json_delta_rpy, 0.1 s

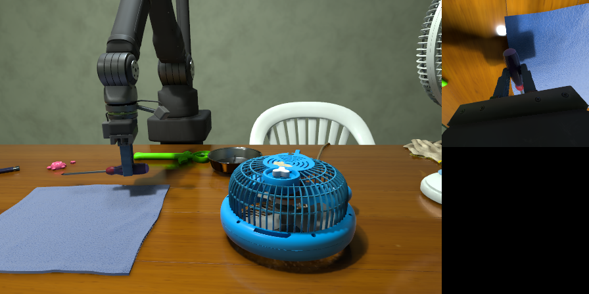R 528 -11 54, 0 -1 -100, 97 24 0, 26. Camera 1200 269 297, -96 -9 -27, -9 100 -2

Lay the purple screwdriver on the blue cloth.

{"arm": {"position": {"x": 14.3, "y": -2.2, "z": -4.3}, "grip": 0.00}}
